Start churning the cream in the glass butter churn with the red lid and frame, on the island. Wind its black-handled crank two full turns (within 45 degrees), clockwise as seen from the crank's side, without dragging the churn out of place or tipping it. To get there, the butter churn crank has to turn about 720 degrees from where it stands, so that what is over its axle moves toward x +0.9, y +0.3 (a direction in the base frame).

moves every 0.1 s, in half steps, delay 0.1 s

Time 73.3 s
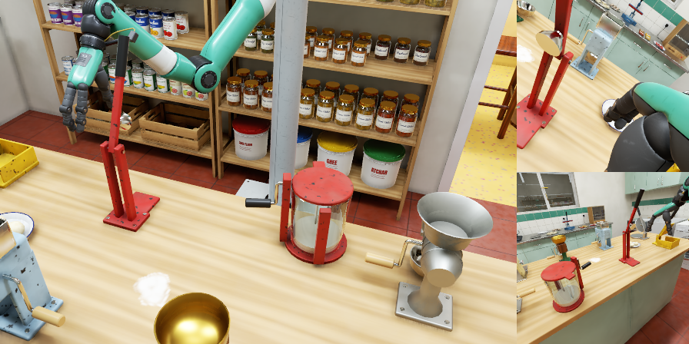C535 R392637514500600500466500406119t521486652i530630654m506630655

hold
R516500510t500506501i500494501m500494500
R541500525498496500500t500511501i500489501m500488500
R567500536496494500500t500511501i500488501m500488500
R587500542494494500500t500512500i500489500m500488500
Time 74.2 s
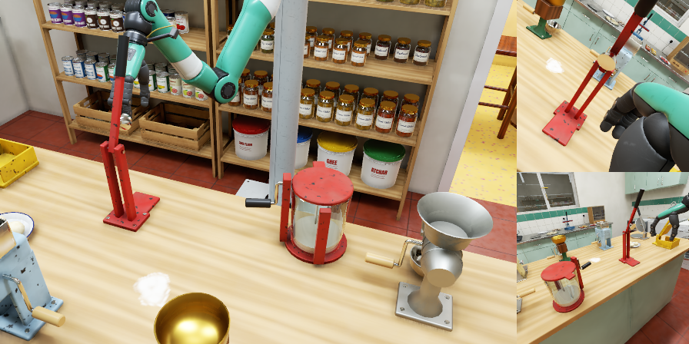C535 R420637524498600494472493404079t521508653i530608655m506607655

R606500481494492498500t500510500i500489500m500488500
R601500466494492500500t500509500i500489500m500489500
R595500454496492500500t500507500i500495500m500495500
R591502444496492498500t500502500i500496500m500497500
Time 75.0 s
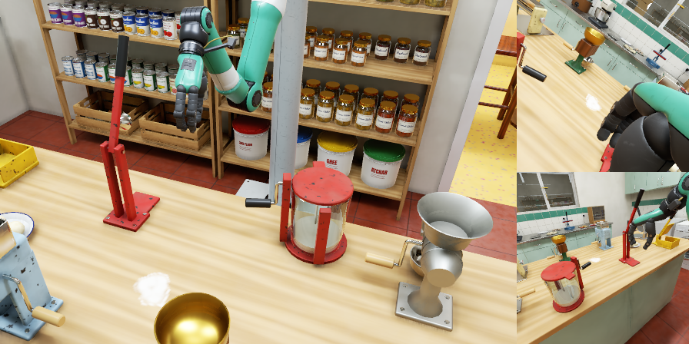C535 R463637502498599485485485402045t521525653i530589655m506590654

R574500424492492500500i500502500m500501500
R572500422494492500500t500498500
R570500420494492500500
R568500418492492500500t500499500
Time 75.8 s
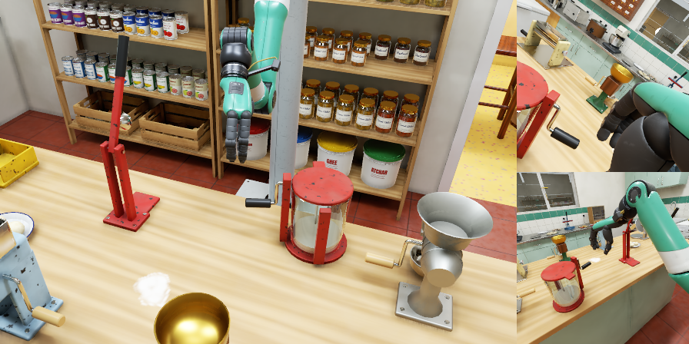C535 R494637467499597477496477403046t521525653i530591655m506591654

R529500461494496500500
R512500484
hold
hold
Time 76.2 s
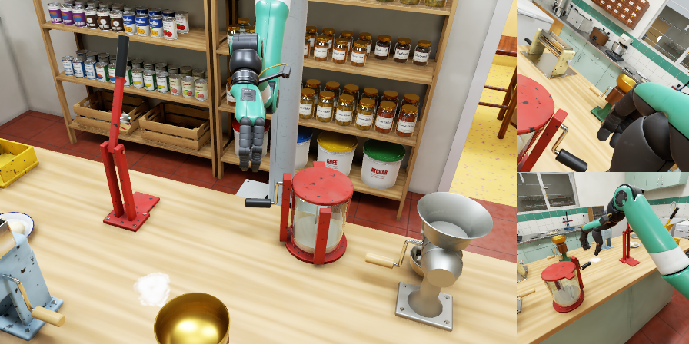C535 R498637462499597474498474403046t521525653i530591655m506591654

hold
hold
R508520484
R515544466
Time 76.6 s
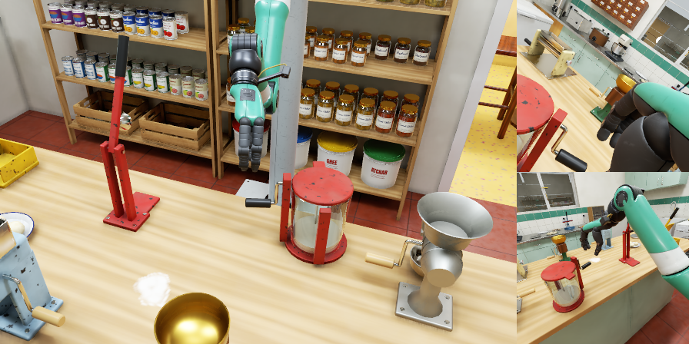C535 R499639460500597474498474403046t521525653i530591655m506591654

R515568462
R507582468
R503590472498502500500
R501590474
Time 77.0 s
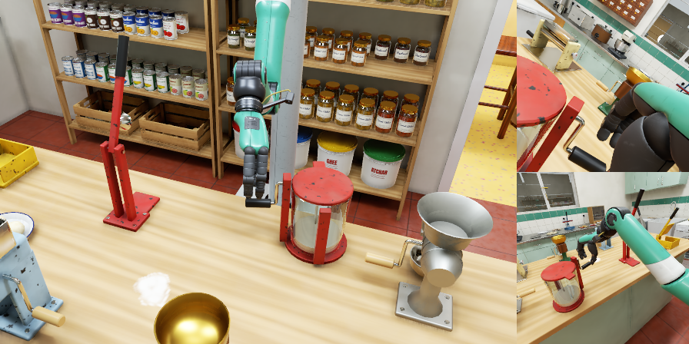C535 R501656453500597475497475403046t521525653i530591655m506591654

R499580478
R498568482
R500552486
R500536488
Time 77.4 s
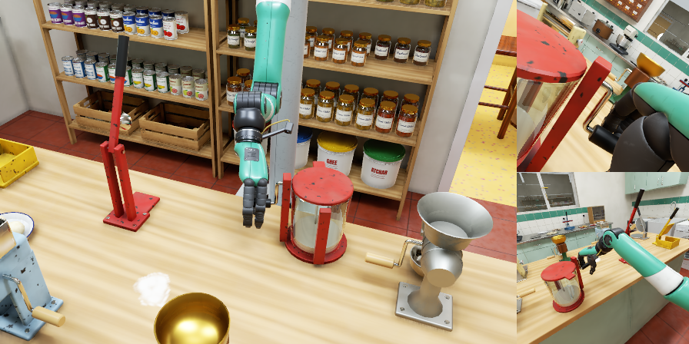C535 R501671448499597474497474403046t521525653i530591655m506591654

R500518494
hold
hold
hold
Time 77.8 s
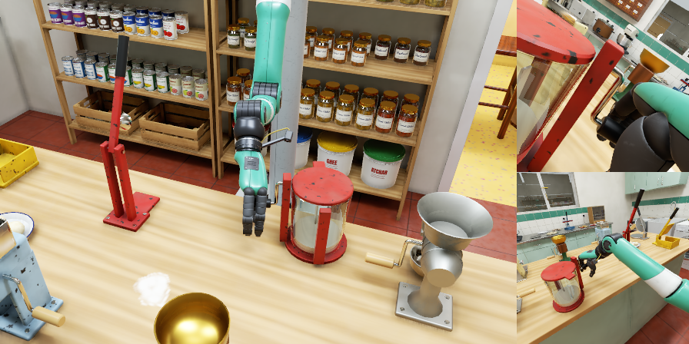C535 R501674448499597474497474404046t521525653i530591655m506591654

Ri500491500m500491500
Ri501489500m499488500
Ri502482496m500483494
Ri501482495m501483493
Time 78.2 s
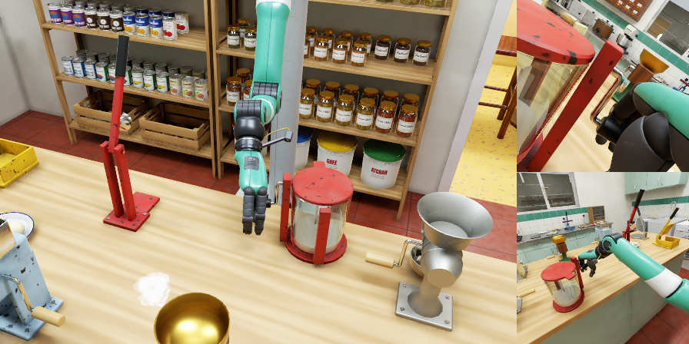C535 R501674448499596474497474404035t521525653i531580654m505580653

Ri500483494m501484492
Ri499483493m501485491
Ri498484492m501485490
Ri498485491m501486489
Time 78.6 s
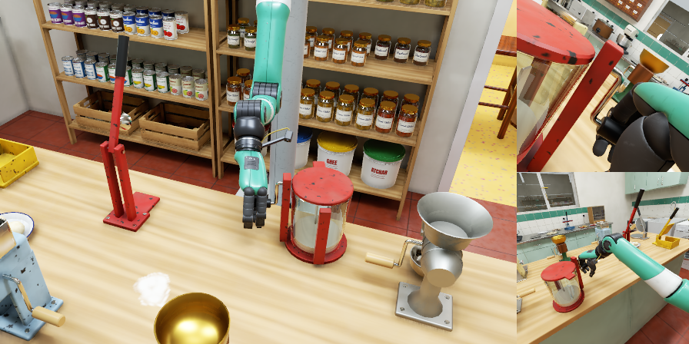C535 R501674448499596474497474404013t521525653i530557645m507559642

Ri499490493m500487489
Ri499494494m499490489
Ri499497495m501493491
Ri500497496m501497493
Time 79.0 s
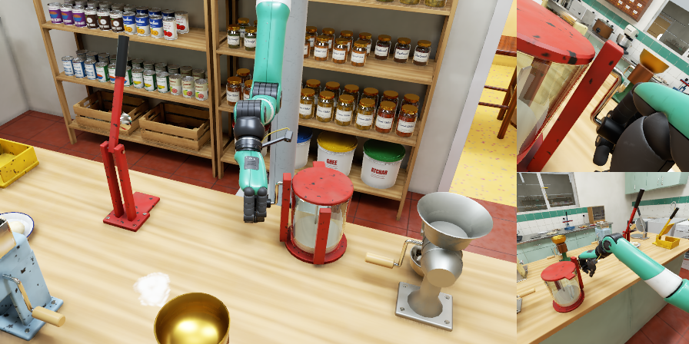C535 R501674448499596474497474404001t521525653i529547637m507545628

R500500504i500497495m501498494
R501500522i500497495m500499494
R501498540i500498495m500500495
R501488552i500498495m500500497
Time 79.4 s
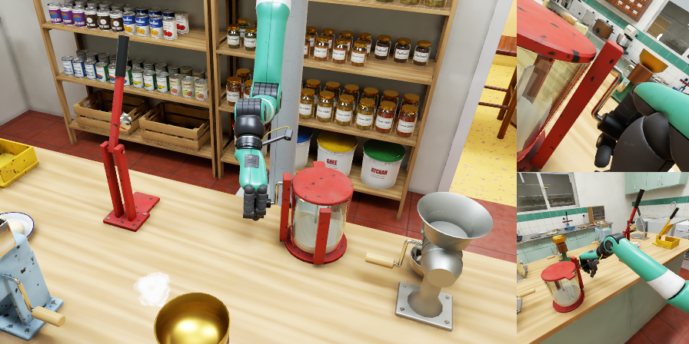C535 R501673452499596474497474404000t521525653i529543631m508543620

R501474554i500498495
R501456548i500498495
R501442540i500498495
R501430522i500498495
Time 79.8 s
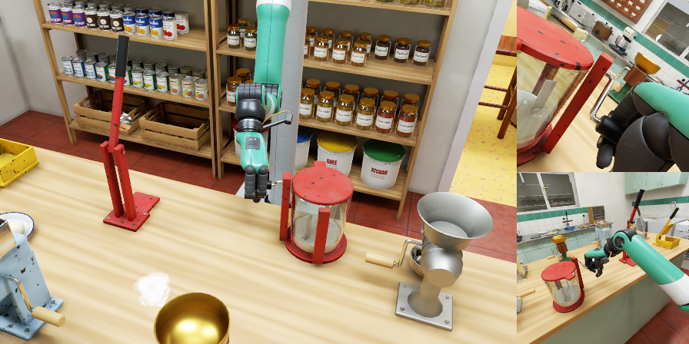C535 R501664463499596473497473404000t521524653i529541625m508544619

R500428506i500499495
R500426484
R499428466m500500499
R499442450502500500500i500500501
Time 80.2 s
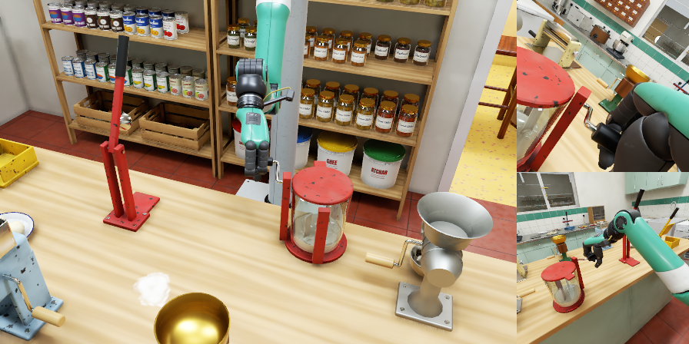C535 R501649460499596473497473404000t521525653i529540620m508544619

R499452438
R498472430
R498490426
R498510430
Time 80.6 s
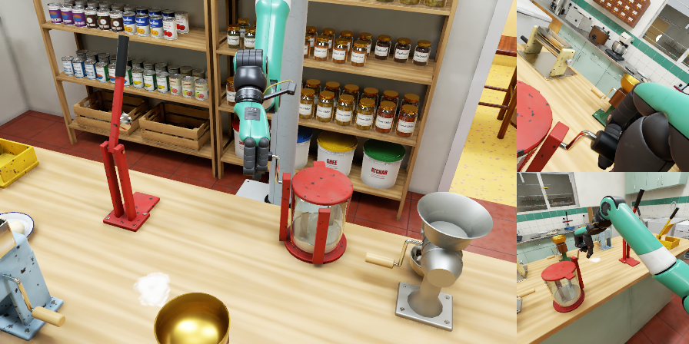C535 R501642445500597475497475403000t521524653i529540621m508544619

R498528436
R497542448
R497552462
R499560478
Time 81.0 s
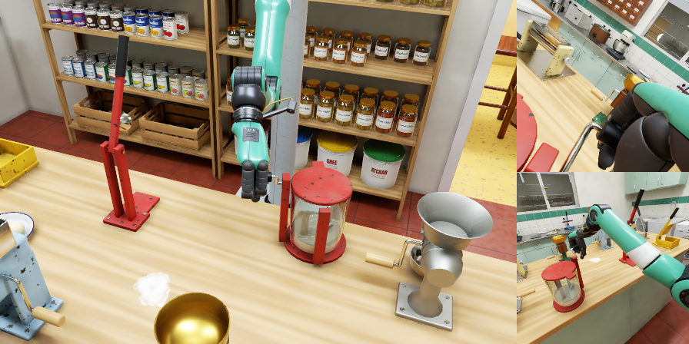C535 R500651433500597475497475403000t521524653i529540621m508544619

R500566492
R500570508
R501568522
R501564538
